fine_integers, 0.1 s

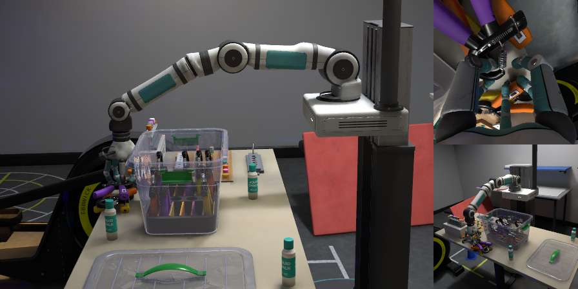R 788 50 45, 1 0 -100, 8 -100 0, 47, tips 0 -31 147, 29 -10 147, 19 25 147, -19 26 147, -29 -9 147. Base. Camera 452 2100 718, 1 -97 -26, -100 0 -3
78772,4971,4490,-31392,-1180,-83,4651,0,-3086,14672,2948,-977,14673,1863,2498,14683,-1877,2559,14708,-2929,-939,14687,0,0,0

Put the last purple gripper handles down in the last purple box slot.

78768,4971,4507,-31394,-1179,-83,3671,0,-2599,14671,2457,-779,14671,1470,2106,14682,-1475,2056,14698,-2439,-792,14685,3,-4,0
